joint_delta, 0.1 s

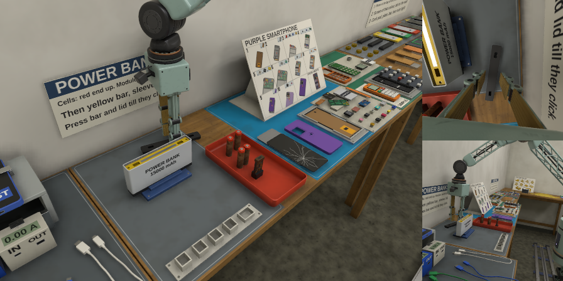R joints -22 50 80 0 50 128, 873 348 44, 0 0 -100, 97 -26 0, 46. Torso joints 155. Camera 248 767 597, 58 -54 -61, -67 -74 3

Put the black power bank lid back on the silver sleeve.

R500505503500492500500
